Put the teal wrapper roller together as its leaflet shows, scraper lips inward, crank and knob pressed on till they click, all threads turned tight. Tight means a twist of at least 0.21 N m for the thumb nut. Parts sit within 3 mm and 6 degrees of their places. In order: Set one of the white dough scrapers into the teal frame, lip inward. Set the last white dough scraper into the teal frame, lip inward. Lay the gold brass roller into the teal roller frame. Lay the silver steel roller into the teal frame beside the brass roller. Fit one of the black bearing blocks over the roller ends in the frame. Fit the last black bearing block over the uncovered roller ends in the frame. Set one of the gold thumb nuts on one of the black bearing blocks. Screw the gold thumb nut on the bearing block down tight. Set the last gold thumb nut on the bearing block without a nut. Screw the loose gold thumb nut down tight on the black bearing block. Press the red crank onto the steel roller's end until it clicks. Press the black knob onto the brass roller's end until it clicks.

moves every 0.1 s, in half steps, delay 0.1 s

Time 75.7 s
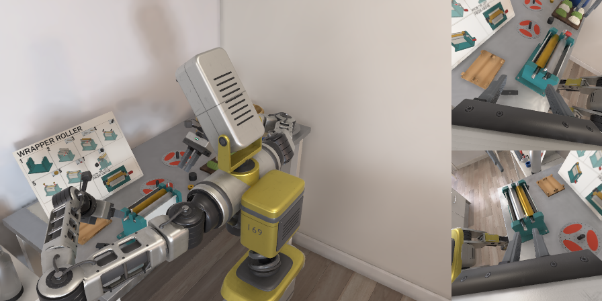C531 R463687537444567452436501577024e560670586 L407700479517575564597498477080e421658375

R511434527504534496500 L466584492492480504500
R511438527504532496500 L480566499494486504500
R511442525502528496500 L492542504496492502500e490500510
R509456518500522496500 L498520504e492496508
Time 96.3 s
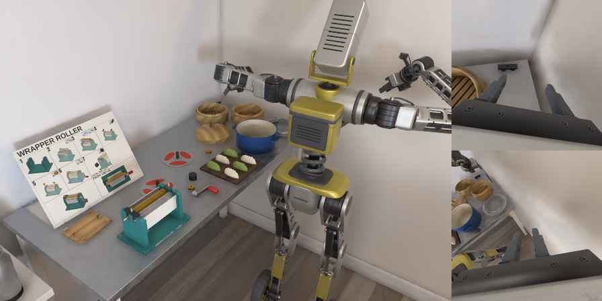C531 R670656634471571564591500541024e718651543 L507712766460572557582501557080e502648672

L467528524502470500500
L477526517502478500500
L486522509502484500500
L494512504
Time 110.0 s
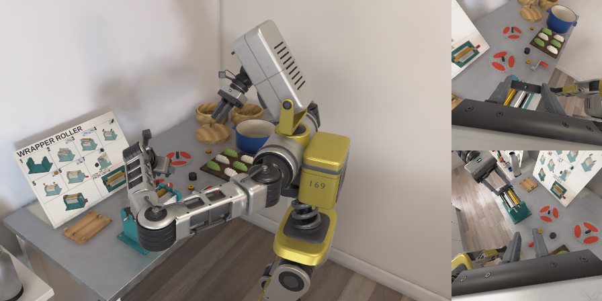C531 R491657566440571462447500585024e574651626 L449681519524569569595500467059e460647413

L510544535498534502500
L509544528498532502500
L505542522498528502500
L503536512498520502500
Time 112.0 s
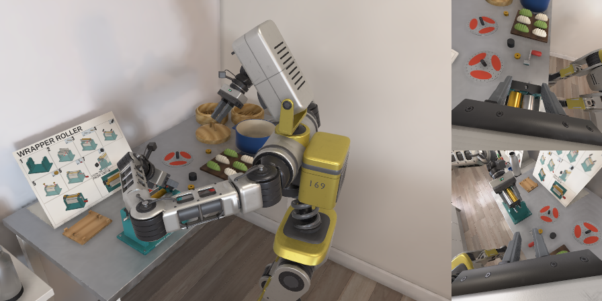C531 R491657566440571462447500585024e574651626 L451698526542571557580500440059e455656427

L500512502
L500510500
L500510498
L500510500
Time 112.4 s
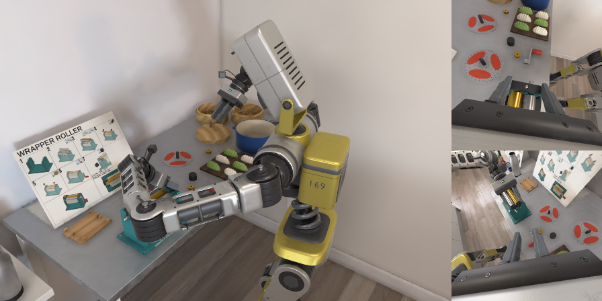C531 R491657566440571462447500585024e574651626 L451700526542571557580500440059e455657428

L500508500
hold
hold
L500502500500500500511
hold
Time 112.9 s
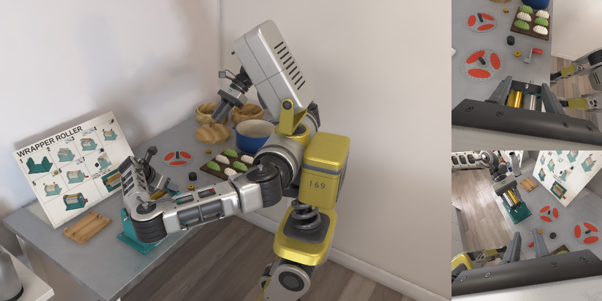C531 R491657566440571462447500585024e574651626 L451701526542570557580500441059e455657428

hold
hold
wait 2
L496480494
L493458488
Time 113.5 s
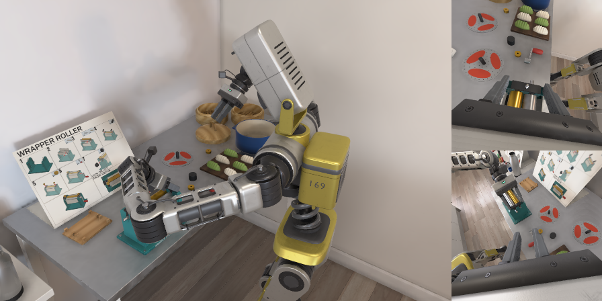C531 R491657566440571462447500585024e574651626 L451701526542570557580500440070e455657427

L489446485498498502500
L490448492492494502476
L498462508486486503500e494460510
L505484524480478505500
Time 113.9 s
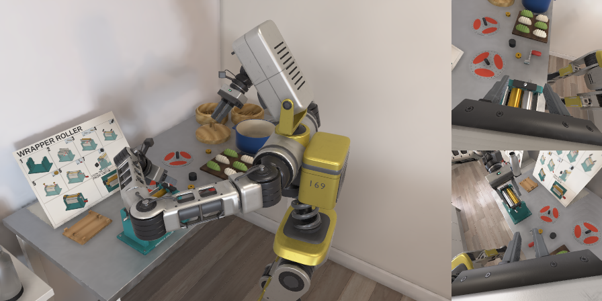C531 R491657566440571462447500585024e574652626 L449690524539573555583498444050e454650427

L510502537476476505500
L514514545476476505500
L518524551476474505500
L520530553476474505500
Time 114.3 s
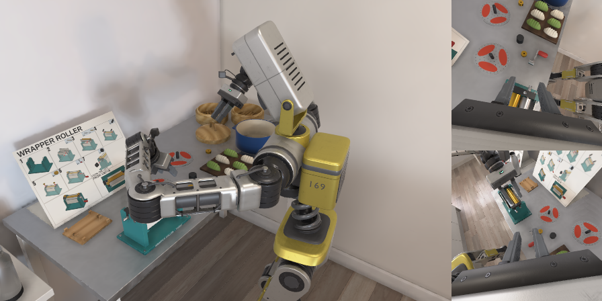C531 R491656566440571462447500585024e574652626 L452691532527584547591493460046e452643437

L522534553476476505500
L520536553474476505500
L521538555474474507500
L521538555476474507500
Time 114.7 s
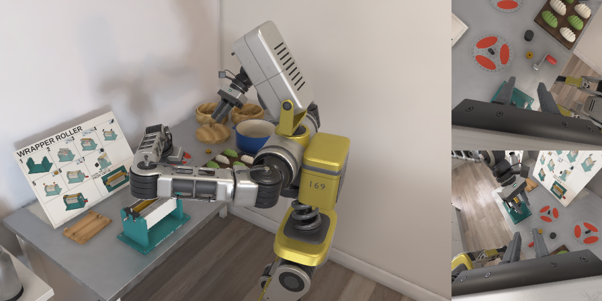C531 R491657566440571462447500585024e574652626 L456699544516593534597491480046e451639456

L522540553478476505500
L522544551476476505500
L522548549476474505500
L522550547476476507500
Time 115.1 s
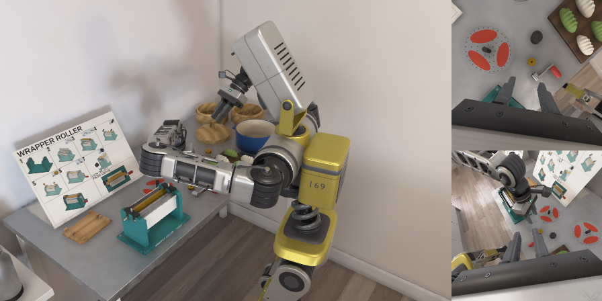C531 R491657566440571462447500585024e574652626 L461708556507598518600493500046e456640478

L518552539478478505500
L515552531482480505500
L509546518486486503500
L504536508492492502500
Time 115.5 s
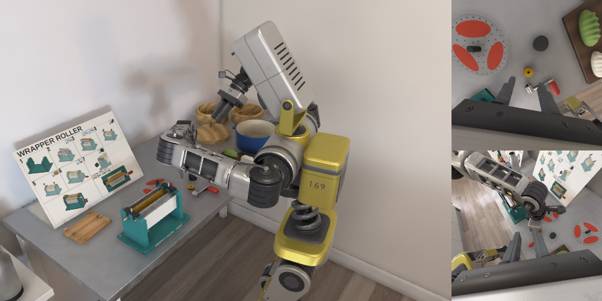C531 R491657566440571462447500585024e574652626 L465720564501600502599499517046e464646494

L500520502496496502500
hold
hold
hold
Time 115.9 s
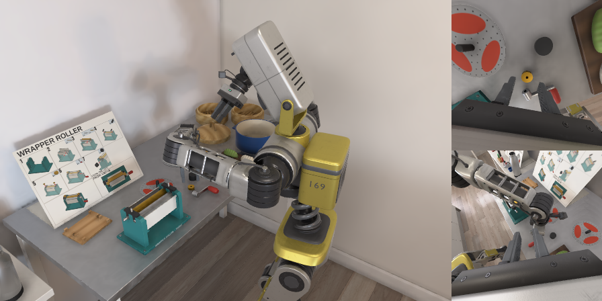C531 R491657566440571462447500585024e574652626 L465723564500600499598500519046e465647495

hold
L500516500500496500500
L502532502502494500500
L502536502
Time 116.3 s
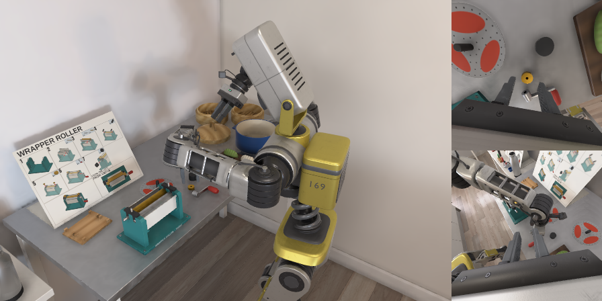C531 R491657566440571462447500585024e574652626 L466727564500600500598500522046e466649496

L500532500500498500500
L500526500
L500520500
hold
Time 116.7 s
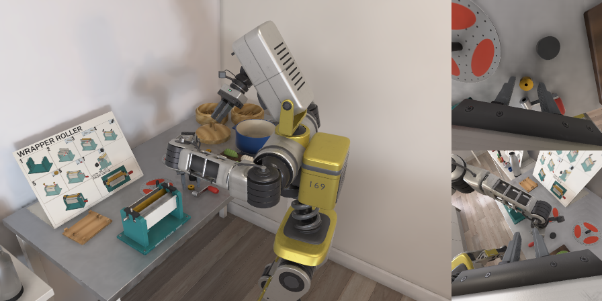C531 R491657566440571462447500585024e574652626 L466733564500600500597500523046e466653497

hold
L500500500500500500460
L500500500500500500460
L500500500500500500469
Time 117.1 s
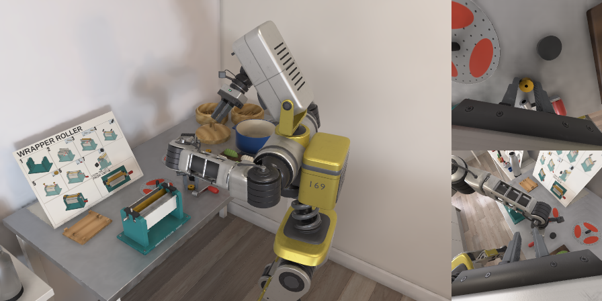C531 R491657566440571462447500585024e574652626 L466733564500600500597500523027e467653497

hold
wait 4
L498478498500498502500
L492454494500494506500
L479432483501488516500
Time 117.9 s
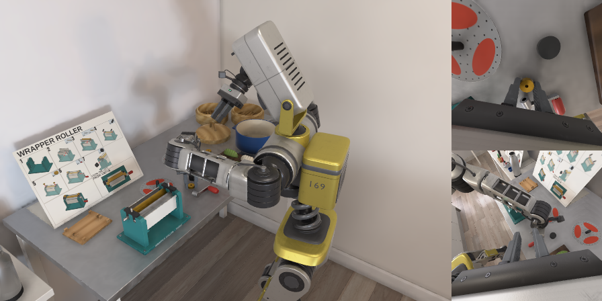C531 R491657566440571462447500585024e574652626 L465728564498600500597502525027e465649496

L465420470501480522500e483424469
L454416460503476524500e484418461
L448418455503474524500
L442424453505472520500
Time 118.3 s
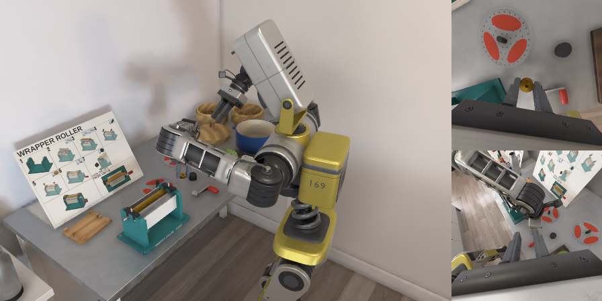C531 R491657566440571462447500585024e575651626 L455710556480598501589518541027e462633488

L438428451507470516500
L437438445507468514500
L437448441508468510500
L439460435510466502500
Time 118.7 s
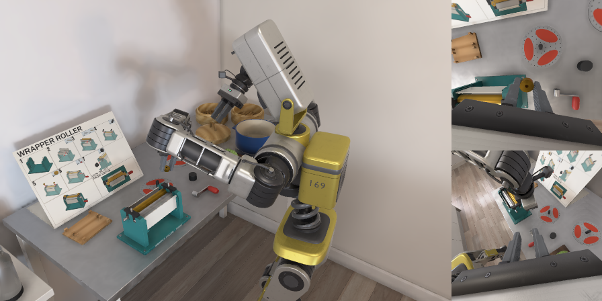C531 R491657566440571462447500585024e575651626 L441696544469595501575524562027e459623475

L443470425510466496500
L450482416508468490500
L458490408509470486500e490496413
L467496402507474484500
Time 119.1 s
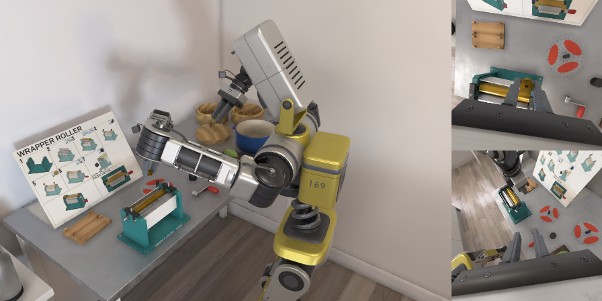C531 R491657566440571462447500585024e575651626 L430692526475597501558514580027e456621457

L477498401505478482500
L483500399503480482500
L487502399501480482500
L492506406501482482500
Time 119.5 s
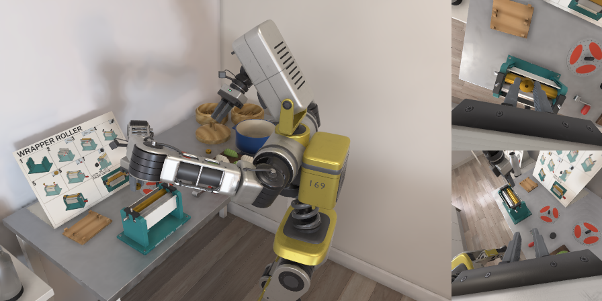C531 R491656566440571462447500585024e574651626 L425692504488599501545505589027e456623437

L494510416501484482500
L497516442499488486500
L502520468498492490500
L501512488
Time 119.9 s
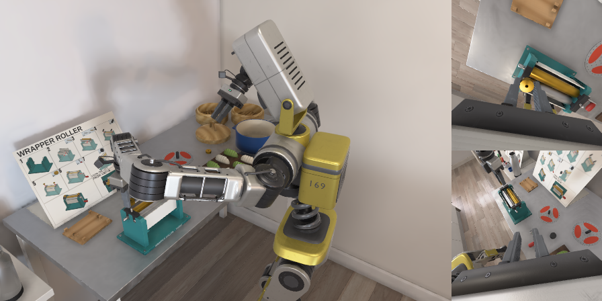C531 R491657566440571462447500585024e574651626 L425695490499600500537500593027e457627427

hold
L500500500500500500500
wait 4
L500502500
L500506500500500498500
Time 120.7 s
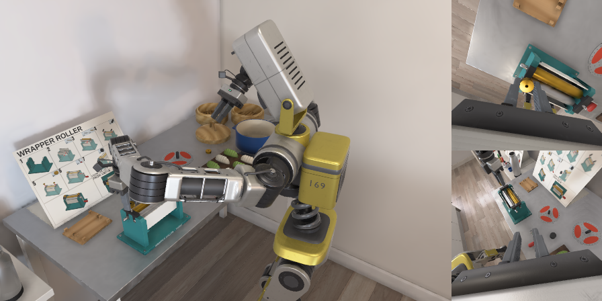C531 R491657566440571462447500585024e574651626 L425696490500600500537500593027e457627427

L500508500
L500508502e500496504
L500508502
L500508500
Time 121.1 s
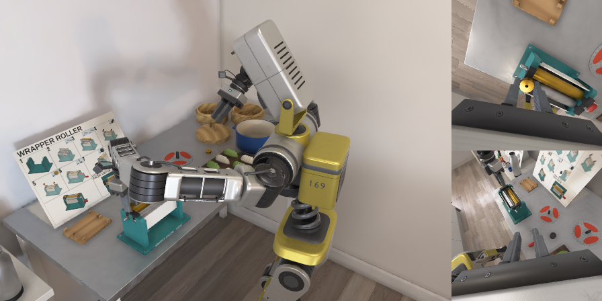C531 R491657566440571462447500585024e574651626 L425697490501600500537500593027e457627428

L500508498
L500508500
L500506500
hold
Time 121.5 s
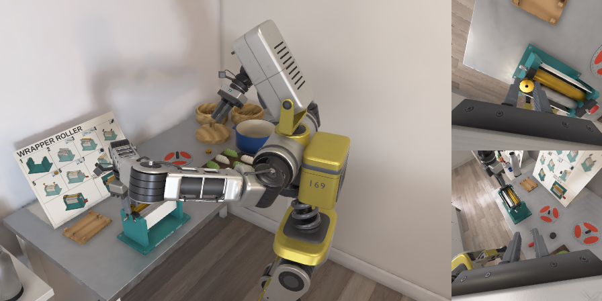C531 R491656566440571462447500585024e574651626 L425699490501600500537500593027e457628428

hold
L500504500500544500504
L500504500502590500500
L500504500502606500500
L500504500500608500500e500504498
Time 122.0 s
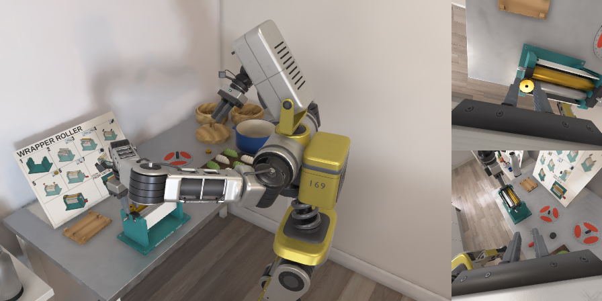C531 R491657566440571462447500585024e574651626 L425699490501600500572499570027e457630427

L500504500500608500500
L500504500502608500500
L500504500502608500500
L500504500500608500500
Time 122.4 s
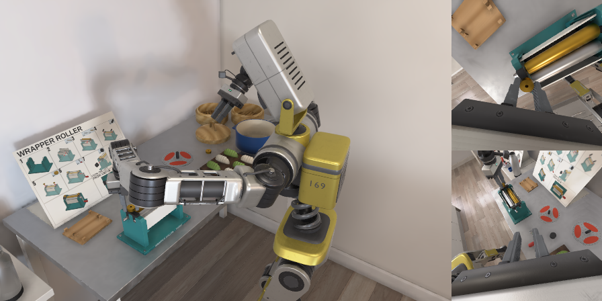C531 R491657566440571462447500585024e574651626 L425699490500600500600500496027e456632426

L500504500500608500500e500504498
L500504500500608500500
L500504500500608500500
L500504500502608500500
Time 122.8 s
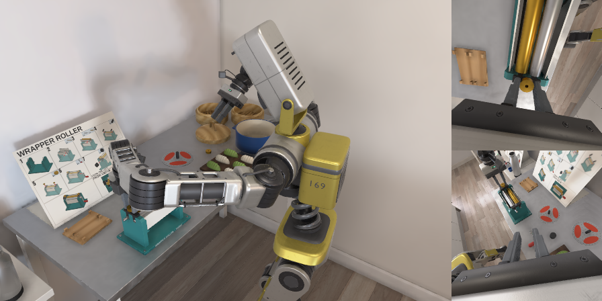C531 R491657566440571462447500585024e574651626 L425699490500600500566500425027e456633426

L500504500500608500500
L500504500500608500500e500504498
L500504500502608500500
L500504500500608500500
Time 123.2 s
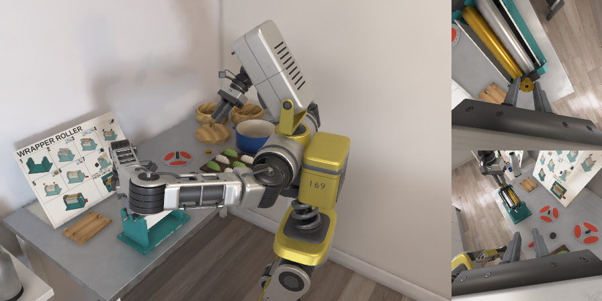C531 R491656566440571462447500585024e574651626 L425699490500600500492500400027e456634426

L500504500500608500500
L500504500502600500510e500502498
L500504500500564500508
L500502500500524500500
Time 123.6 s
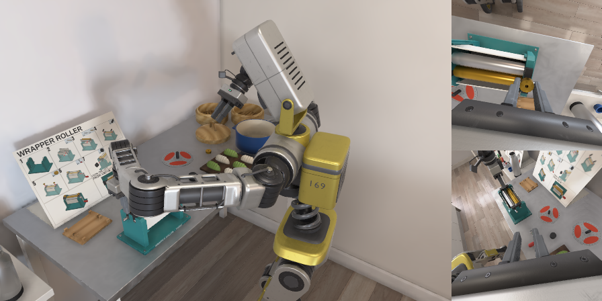C531 R491656566440571462447500585024e574651626 L425699490501600500427501432037e456635426

hold
L500500500500492500500
L500500500500454500500
L500500500500414500500
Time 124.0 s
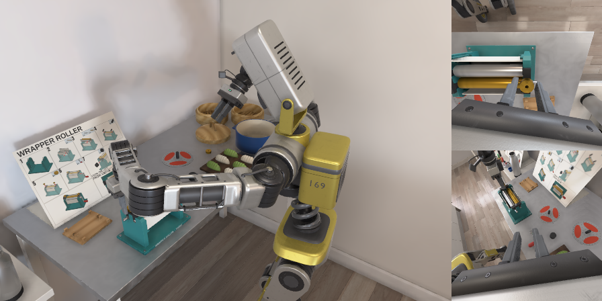C531 R491657566440571462447500585024e574651626 L425699490501600500428501431035e456635426

L500500500500396500500
L500500500500392500500e502490500
L500500500500390500500
L500498500498392500500
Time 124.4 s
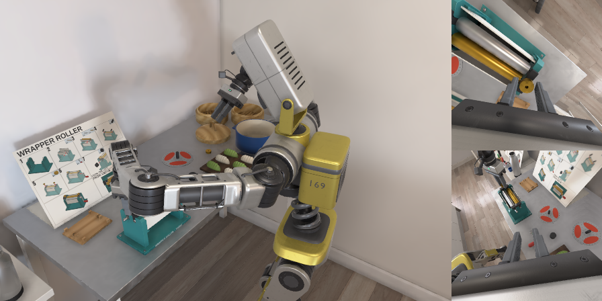C531 R491657566440571462447500585024e574651626 L425699490500600501498501400035e456634426

L500500500500392498500
L500500500500392500500e502492500
L500500498500392500500
L500500500500392500500
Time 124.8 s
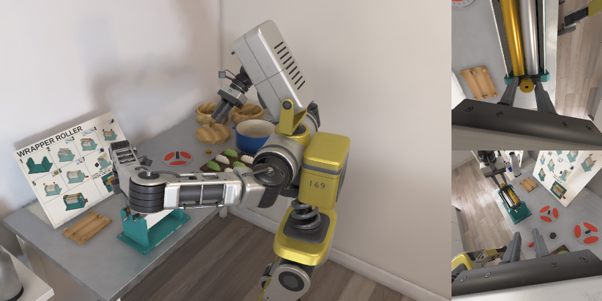C531 R491657566440571462447500585024e574651626 L425699490500600500572500430035e456633426

L500500500500392500500e502488502
L500500500500392500500
L502500500500392498500
L500500500500390498500
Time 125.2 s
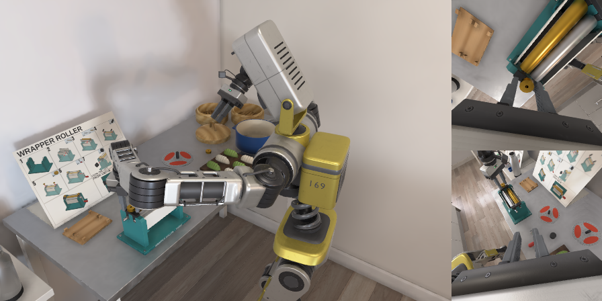C531 R491656566440571462447500585024e574651626 L425699490500600501600500505035e456631426

L498500500498390500500
L500500500498392500500e502486506
L500500500500392500500
L500500500500392500500
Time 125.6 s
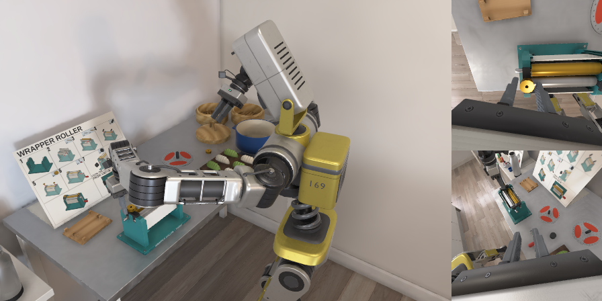C531 R491657566440571462447500585024e574651626 L425699490501600500564499577035e457629427

L500500500500392500500
L500500502500392500500e502486506
L502500500500392500500
L500500500498392500500
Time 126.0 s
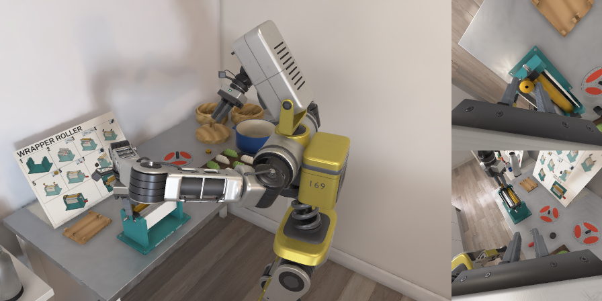C531 R491656566440571462447500585024e574651626 L425699490500600501487499599035e457627428

L500500500498392498500
L500500500500392498500
L500500500500392500500e500502498
L500500500500392500500
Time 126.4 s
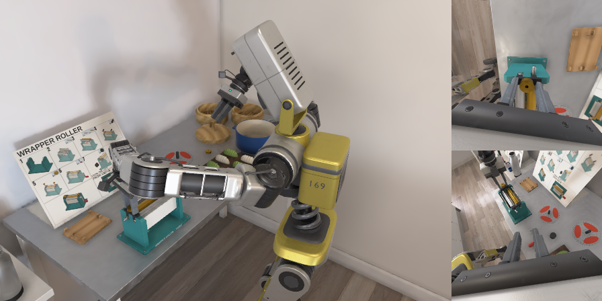C531 R491657566440571462447500585024e574651626 L425699490501600501419500558035e457626428

L500500500500392500500
L500500500498398500500
L500500500500436500500
L500500500500478500500
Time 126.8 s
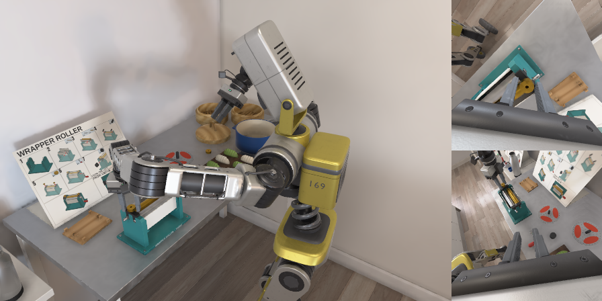C531 R491657566440571462447500585024e574651626 L425699490500600500401500486035e458625429

hold
hold
L500500500500502500488
hold
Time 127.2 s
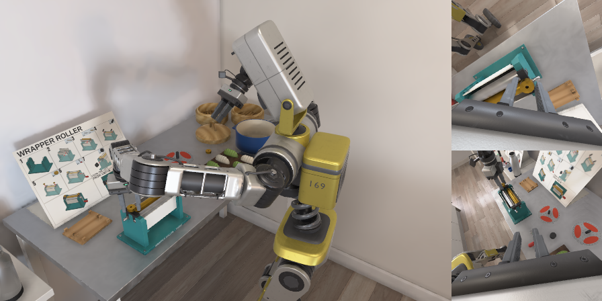C531 R491657566440571462447500585024e574651626 L425699490500600500402500483033e458625429

hold
hold
L500500500500506500500
L500500500500544500494
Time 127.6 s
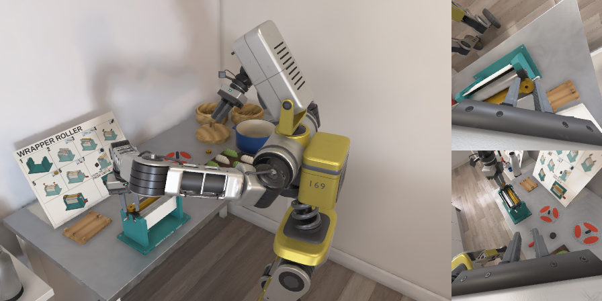C531 R491657566440571462447500585024e574651626 L425699490500600500401500485027e458625429

L500500500500586500500
L500500500500606500500e498508496
L500500500500608500500
L500500500500608500500
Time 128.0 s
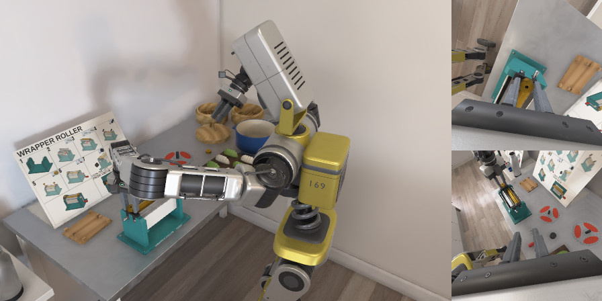C531 R491656566440571462447500585024e574651626 L425699490500600500416500554027e457627428

L500500500502608500500
L500500500502608500500
L500500500500608500500e500504498
L500500500500608500500
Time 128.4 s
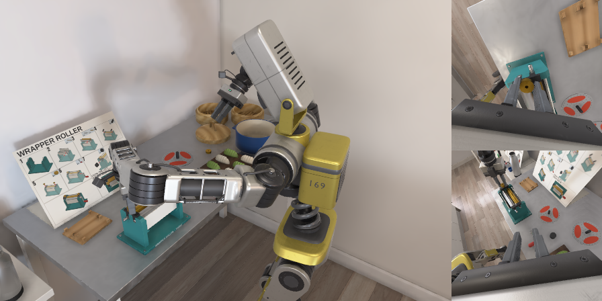C531 R491657566440571462447500585024e574651626 L425699490501600500482500598027e457629427

L500500500502610500500
L500500500502610500500
L500500500502608500500
L500500500502608500500e500502498
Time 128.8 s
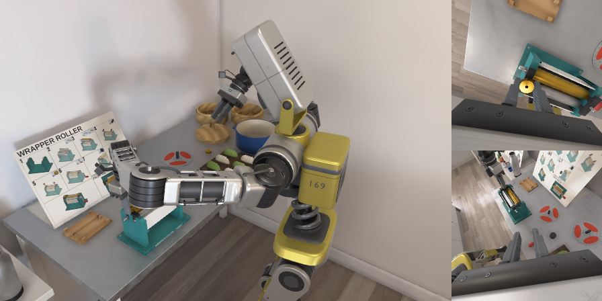C531 R491657566440571462447500585024e574651626 L425700490501600500560500580027e456632427

L500500500502608500500
L500500500500608500500
L500500500500608500500
L500500500502608500500
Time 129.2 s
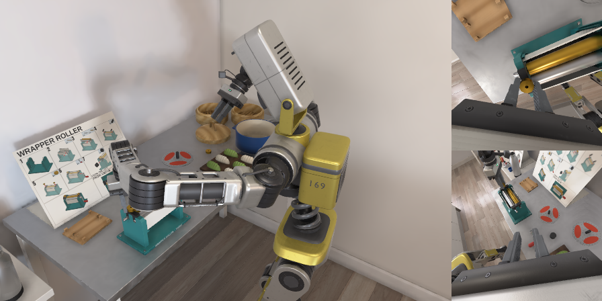C531 R491657566440571462447500585024e574651626 L425700490501600500599499510027e456633426

L500500500502608500500e500504498
L500500500500608500500
L500500500500608500500
L500500500500610500500
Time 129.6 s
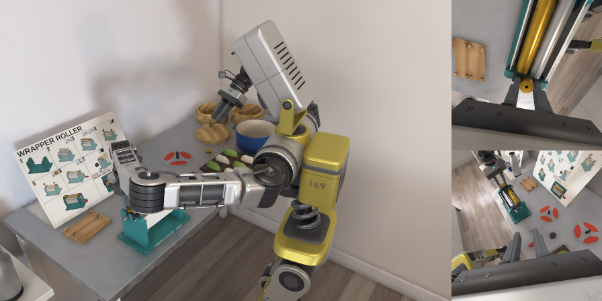C531 R491657566440571462447500585024e574651626 L425700490501600500575500434027e456634426

L500500500500610500500e500502498
L500500500502608500500
L500500500502608500500
L500500500502608500500
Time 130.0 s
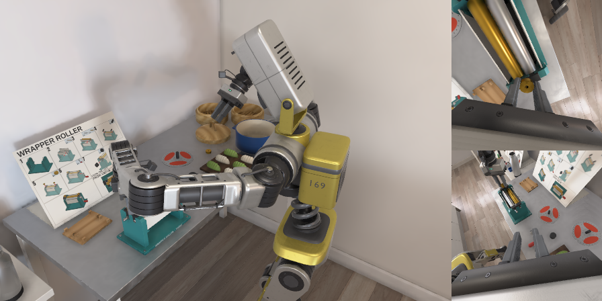C531 R491657566440571462447500585024e574651626 L425700490501600500503500400027e456636426

L500500500502608500500e500500500
L500500500502608500500
L500500500502602500510
L500500500500564500508
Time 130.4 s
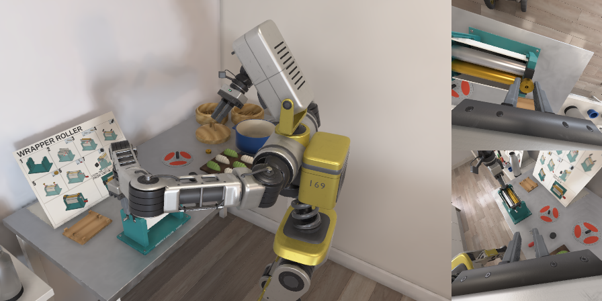C531 R491657566440571462447500585024e574651626 L425700490501600501430501428037e456637425

L500500500500514500500
L500500500500456500500
L500500500500412500500
L500500500500396500500e502494498
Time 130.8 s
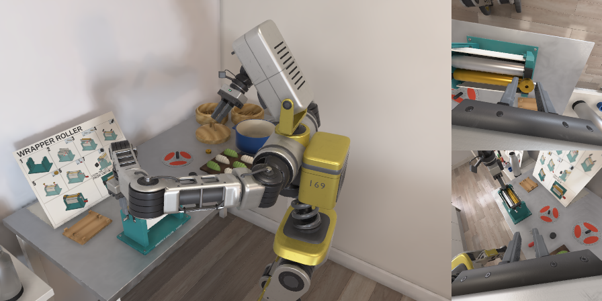C531 R491657566440571462447500585024e574651626 L425700490500600500450500414035e456637425

L500500500500392500500
L500500500500392500500
L500500500500392500500e500490504
L500500500500392500500
